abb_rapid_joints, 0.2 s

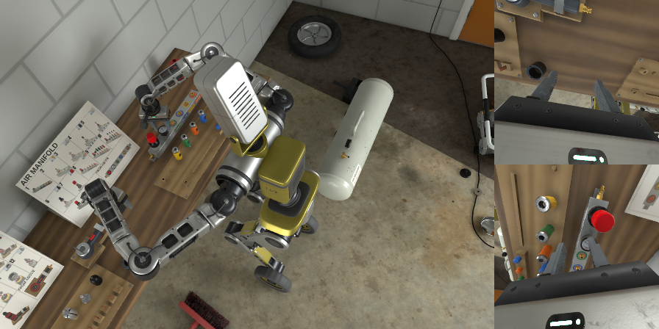R joints 117 8 -117 74 -57 78 120, 493 -20 937, 0 0 -100, 90 44 0, 42. L joints 122 73 -110 104 102 -99 30, 399 375 957, 0 0 -100, 0 -100 0, 70. Torso joints 315. Base. Camera -395 591 2234, 32 -40 -86, -88 -46 -12
T_ROB_R: MoveAbsJ [117.0,7.9,-116.8,73.7,-57.4,78.1,119.9], vmax, fine, tool0;
T_ROB_R: g_MoveTo 42.2;
T_ROB_L: MoveAbsJ [122.3,72.7,-109.9,103.7,101.6,-98.5,30.2], vmax, fine, tool0;
T_ROB_L: g_MoveTo 69.6;
Set_torso [314.6];
Set_base [0.0,0.0,0.0];

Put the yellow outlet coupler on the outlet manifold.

T_ROB_R: MoveAbsJ [116.7,8.5,-112.4,79.2,-60.2,79.0,98.5], vmax, fine, tool0;
